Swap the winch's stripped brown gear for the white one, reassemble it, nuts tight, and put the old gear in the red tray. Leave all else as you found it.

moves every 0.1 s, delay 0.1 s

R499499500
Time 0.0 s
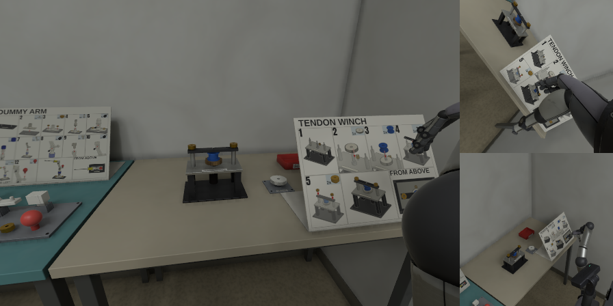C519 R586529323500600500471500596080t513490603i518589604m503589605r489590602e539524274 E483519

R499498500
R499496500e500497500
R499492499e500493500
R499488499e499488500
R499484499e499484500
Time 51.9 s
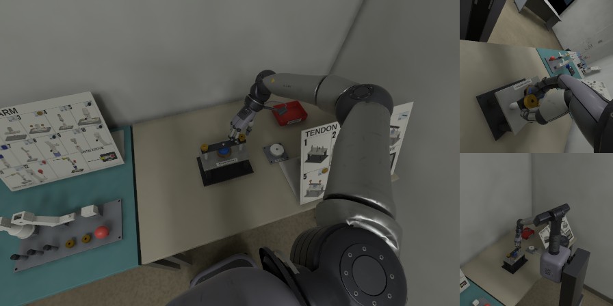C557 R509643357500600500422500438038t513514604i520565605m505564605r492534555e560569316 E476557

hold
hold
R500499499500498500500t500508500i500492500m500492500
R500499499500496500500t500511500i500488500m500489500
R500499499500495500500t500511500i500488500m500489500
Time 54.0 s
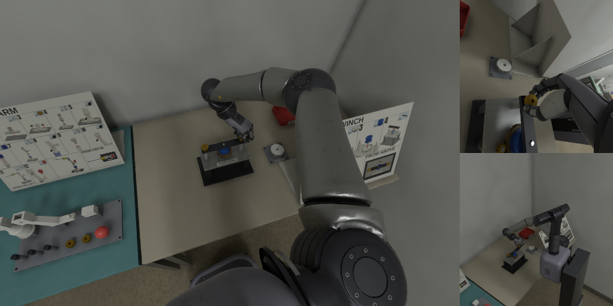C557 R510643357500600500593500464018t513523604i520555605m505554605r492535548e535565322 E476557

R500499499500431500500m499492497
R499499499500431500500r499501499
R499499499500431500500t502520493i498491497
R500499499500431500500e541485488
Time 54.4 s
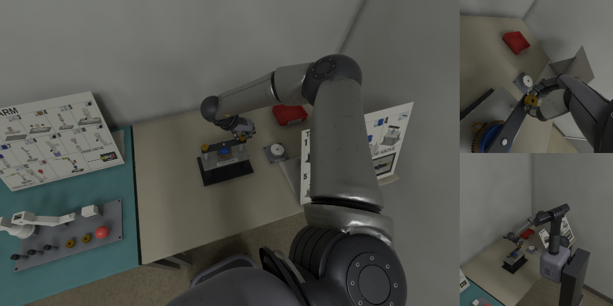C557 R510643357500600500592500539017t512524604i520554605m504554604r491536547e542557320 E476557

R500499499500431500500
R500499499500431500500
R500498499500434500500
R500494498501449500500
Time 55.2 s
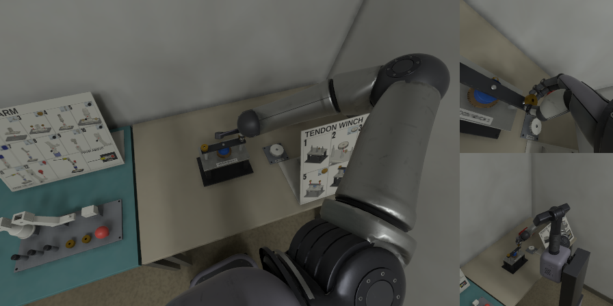C557 R509641357500600500500500600017t513524604i520555605m504554605r491536546e565551311 E476557

hold
hold
hold
hold
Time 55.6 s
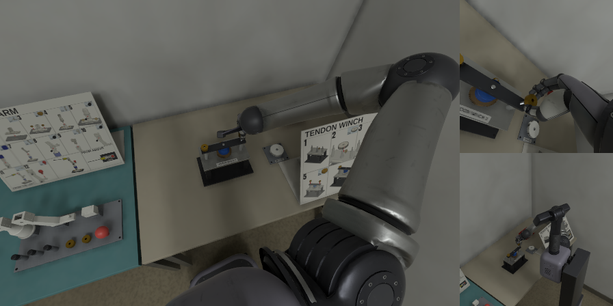C557 R509639357500600500495500600018t513524604i520555605m505554605r491536546e567550309 E476557

R502499490e510505496
R506500479500502500500e516507493
R511507463500504500500
R515515452500505500500
R515528446500506500500
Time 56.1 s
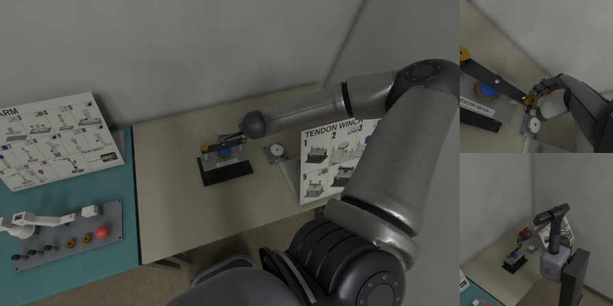C557 R511639352500600500497500600018t513524604i520555605m505554605r491536546e571552307 E476557

R515539446500507500500
R513549453500507500500
R511557461500507500500e488533516
R507563474500507500500e476540521
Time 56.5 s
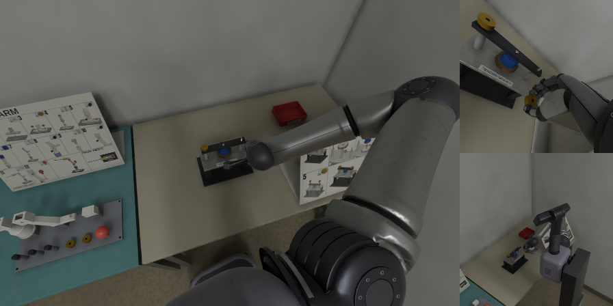C557 R516650335500600500504500600018t513524604i520555605m505554605r491536546e574559308 E476557

R504566485500507500500
R501562493500505500500t502514496m500494497
R499555497500504501500t502516495i498492498m500493497
R499542498t502518494i498491497m500492496
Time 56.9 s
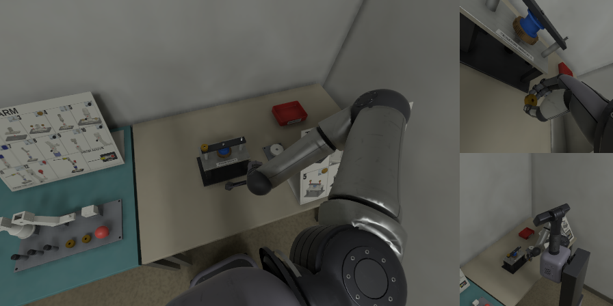C557 R518670329500600500511500599018t513524604i520555605m505554605r491536546e565571314 E476557

R499529498t502519494i498490497
R500516499m500492497
hold
hold
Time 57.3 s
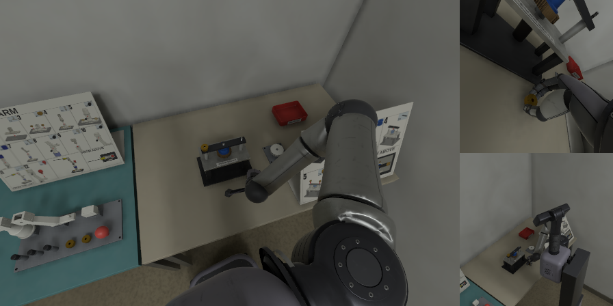C557 R518682328500600500514500599017t513524604i520555605m505554604r491536546e559579317 E476557

R499500499
hold
hold
R499500500500502500500t501510498i499495499m500496499
R499500500500504500500t500499500i500499500m500499500
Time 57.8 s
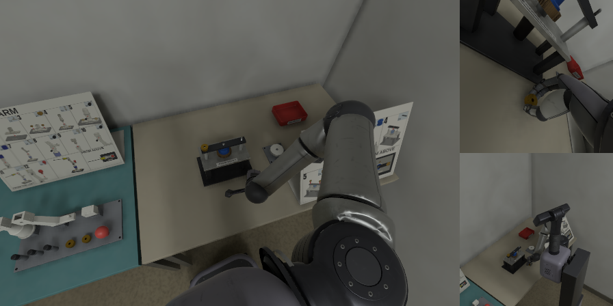C557 R518683329499600500513500599017t513524604i520555605m505554604r491536546e559579317 E476557

R499500500500505500500t500499500i500502500m500501500
R500498499500505499500t500498500i500503500m500503500
R500490499500501499500t500497500i500504500m500504500
R498479499500498500500t500493500i500507500m500508500r500499502
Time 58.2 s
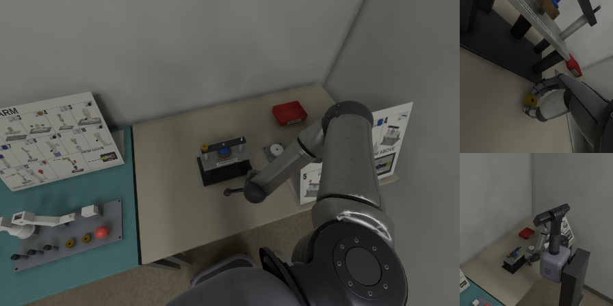C557 R518683328500600500518500598022t513522604i520557605m505556605r491536546e558579317 E476557

R494464498500496500500t500493500m500507500r500499504e516479494
R488453496
R481443494500501500500i500502500r501499505
R475440494500509500500m500501500r501499504
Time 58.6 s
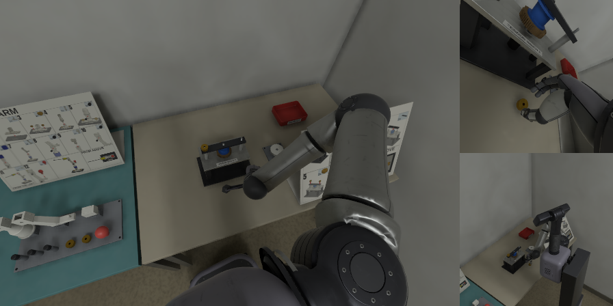C557 R516672328500600500515500599036t513515604i520564605m505564605r491535550e562574316 E476557

R472445498500528500500r500499504
R471454503500547500500r500499503
R472465506500563499500e453500517
R473474508499570499500
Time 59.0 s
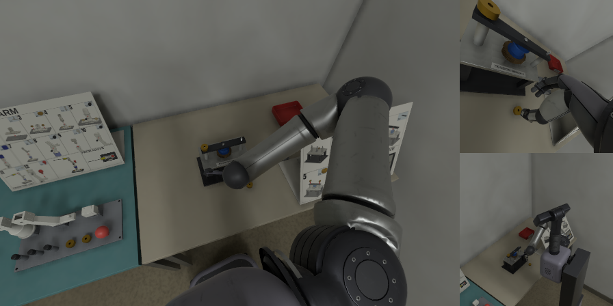C557 R508655328499600501546500589037t513515604i520564605m505564605r492534555e558566317 E476557

R474478508499574500500
R475481508499574500500
R476481508499575500500e463503505
R476480508499575500500
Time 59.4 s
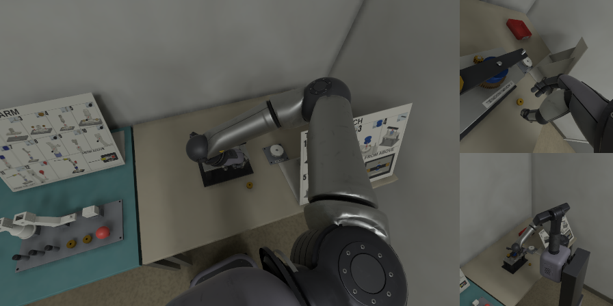C557 R500649331500600501596500527037t513515604i520564605m505564605r492534555e544569321 E476557

R475480509500575500500
R475480509500574500500
R476481509500574500500
R477481510499574500500
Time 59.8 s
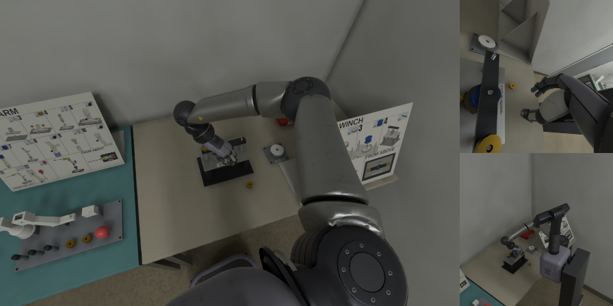C557 R493642335500600501585500447037t513515604i520564605m505564605r492534555e535569322 E476557

R477483512499575500500
R477486514500575500500
R478492516500575500500e519509500
R478496518500575500500e527510497
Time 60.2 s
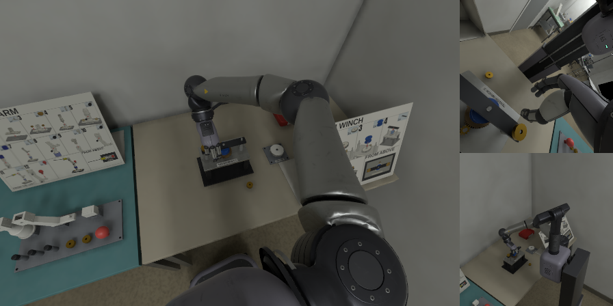C557 R485637339500600500518500402037t513515604i520564605m505564605r492534555e535571322 E476557

R479499520500575500500
R481502520500574501500
R485510515500570501500
R490517509500563501500
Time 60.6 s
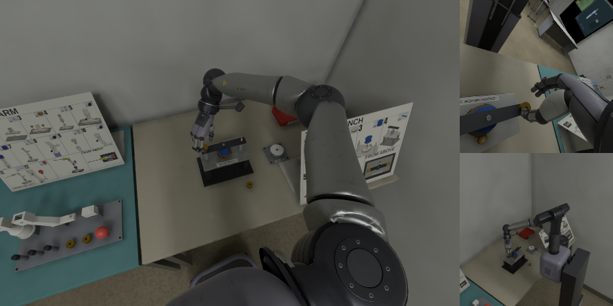C557 R478637345501600500440501420037t513515604i520564605m505564605r492534555e543573321 E476557

R495521503500547501500
R498520500500530501500
R500514498501515501500
hold
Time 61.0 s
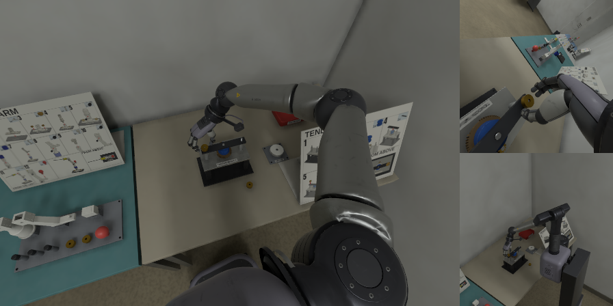C557 R476643347500600499408500460037t513515604i520564605m505564605r492534555e552574319 E476557

hold
hold
R499500499500500500500
hold
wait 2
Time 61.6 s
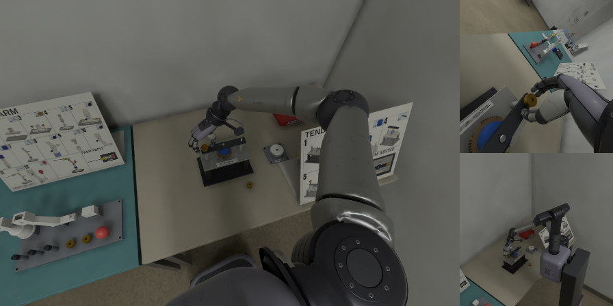C557 R477645347500600500407500463037t513515604i520564605m505564605r492534555e554574319 E476557

R500499498500498500500t500508500i500492500m500492500
R500499498500497500500t500512500i500488500m500489500
R500499498500495500500i500489500m500489500
R499499498500495500500t500505499i499497499m500498499
R499499498500494500500t501512496i499495498m500496498r500500498
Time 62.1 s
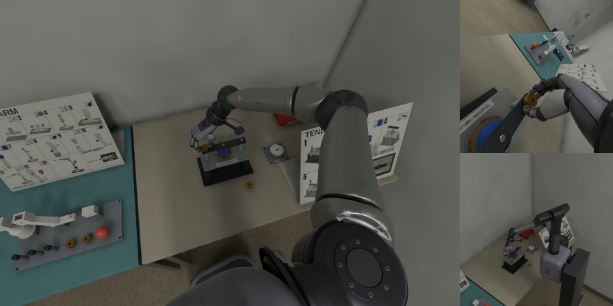C557 R477645347500600500408499461020t513523604i520555606m505555605r492534555e553574319 E476557

R499499498500489500500t502521492i498491496m500493496
R499499499500471499500t502523492i499489497m500491497r500500497
R499499499501451499500t502523492i498488497m500490497
R499499498501435500500i498487496r500500498
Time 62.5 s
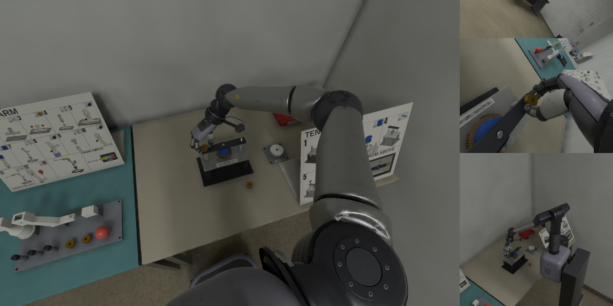C557 R477645347500600499412499453018t513525604i520555605m505554604r492534554e551575320 E476557

R499499498500428500500m499490496r500500498
R500499498499426500500r500500498
R500499498500425499500
R500499498500425499500r500500498
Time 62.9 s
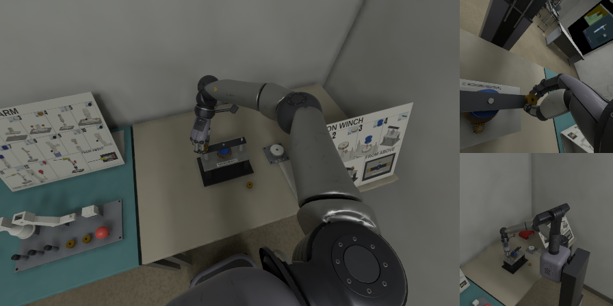C557 R477645347500600500461500408017t513525604i519555605m505554604r492534551e531578322 E476557

R500499498500425499500
R500499499500425499500
R500499499500425499500t502523491r500501499
R500499499501424499500
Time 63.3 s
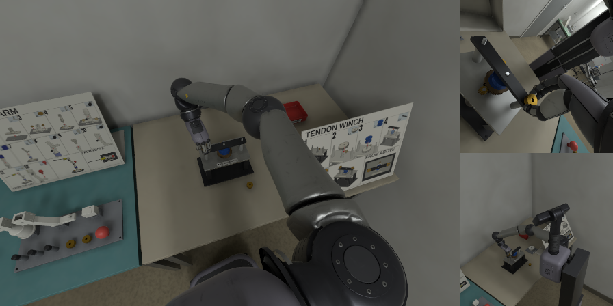C557 R477645347499600500551500414017t513525604i519555605m504553604r492534549e515578320 E476557

R501499499501424499500
R500499500501424499500
R501499500500425500500m501492497r500501499
R500499500500425500500
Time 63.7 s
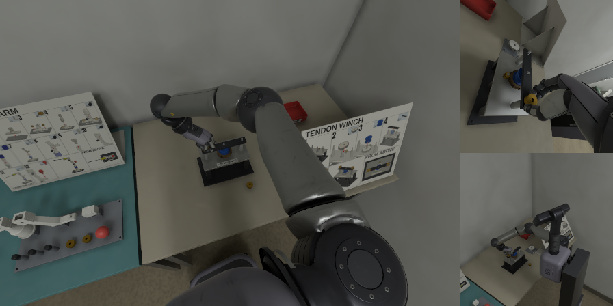C557 R477645347500600501598500481017t513525604i519555605m504553604r492535548e514572320 E476557

R500499500500426500500
R500499500500425500500
R500499501500425500500e539476501
R500499501500425500500
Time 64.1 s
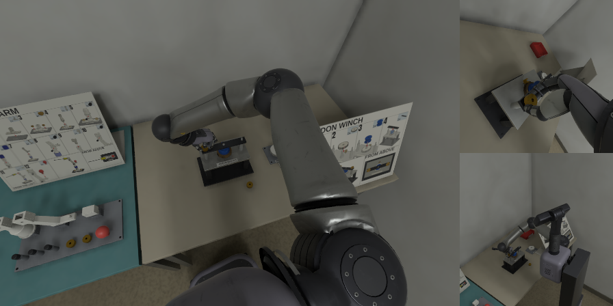C557 R477645347500600500580500560017t512525604i519555605m505554604r492536547e522563321 E476557

R499499501500425500500
R499499500500425500500e553486495
R499499500500429500500
R499499500500448500500
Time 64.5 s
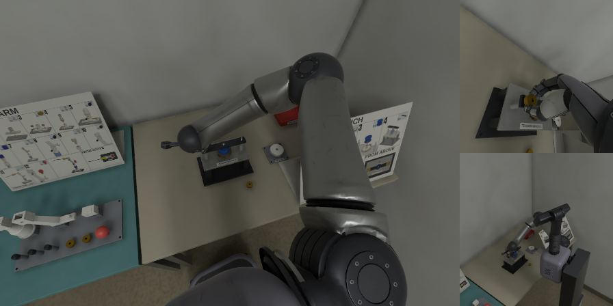C557 R477644347500600500509500600017t512524604i519554605m505553604r492536547e536556321 E476557

hold
hold
R498499499500497501500
hold
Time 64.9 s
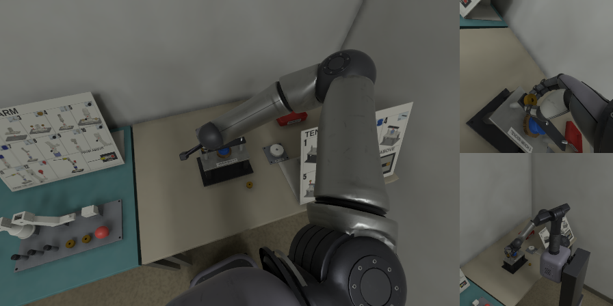C557 R477644347501600500465500594017t512524604i519554605m506553604r492536547e545554319 E476557

hold
hold
R498499500498504500500t502512496i500494498m500496498
R499498500496510499500t501500500i500499500m500499500
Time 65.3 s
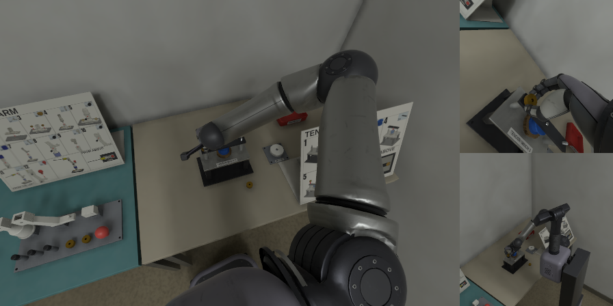C557 R477644347500600500464500593017t512524604i519554605m506553604r492536547e545555319 E476557

R499498500496529499500t500498500i500501500m500501500
R499498500498549498500t500498500i499503500m500503500e467504505
R499499499499564498500t500498500i499504500m500504500
R498499499500571497500t501493500i500508500m500508500r500499502
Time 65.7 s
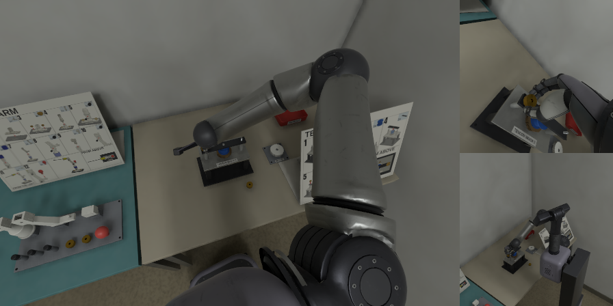C557 R477644347500600496488504599022t511521604i520556605m506555605r492536547e541554319 E476557

R499500499501574497500t501492500m500508500r500499504
R499500498501574496500t501494500m500506500r500498505
R500499497500574496500t501498500i500502500r500499505
R499499497500574496500r500500504
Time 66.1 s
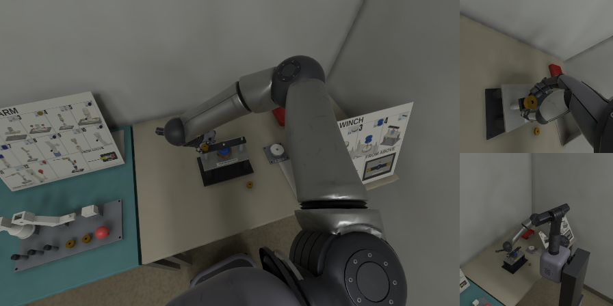C557 R477644347500600496563503578037t512514604i520563605m506563605r492534551e526559321 E476557

R499499497500574497500i500501500r500500503
R499499497500573497500
R500499498500573497500
R500499498500573497500
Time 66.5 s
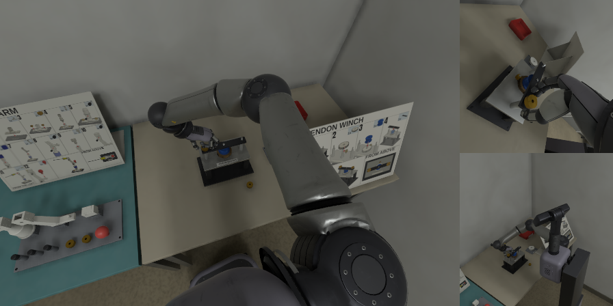C557 R477644347500600496600500506038t513514604i520564605m506564605r492534555e515567320 E476557

R500499499500573497500
R500500499500573497500
R500500499500573497500
R500499499500573496500
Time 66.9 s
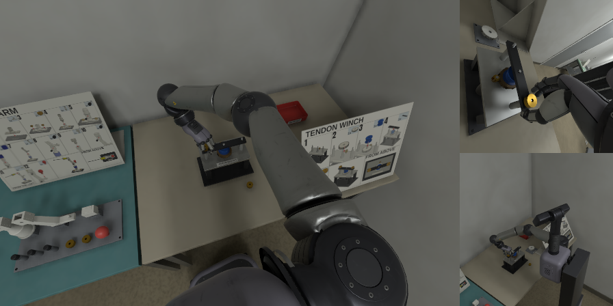C557 R477644347500600496573498432038t513514604i520564605m506564605r492534555e511576319 E476557

R501499500500573496500
R501499500500573497500
R500498499500574497500
R500498499500574498500
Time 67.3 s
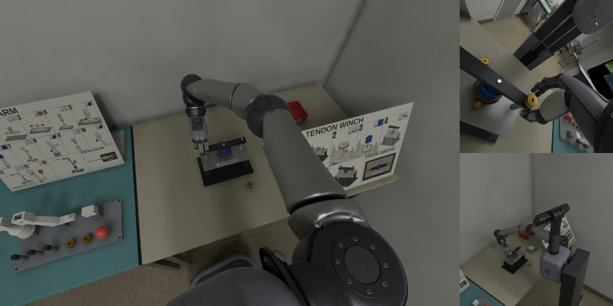C557 R477644347501600496500496400038t513514604i520564605m506564605r492534555e521578321 E476557

R500497498500574498500
R500498498500571498500
R499498497502558500500e556486491
R499499497504542501500
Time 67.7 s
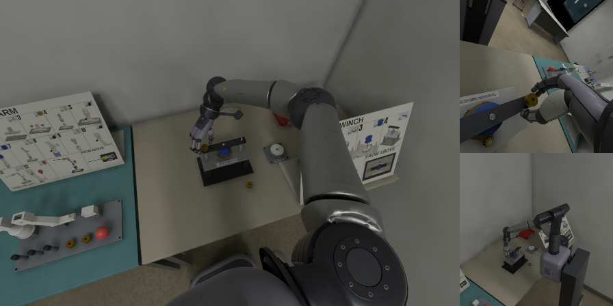C557 R477644347502600496427498431038t513514604i520564605m506564605r492534555e543574321 E476557

R499499497504524501500
R499499498
hold
hold
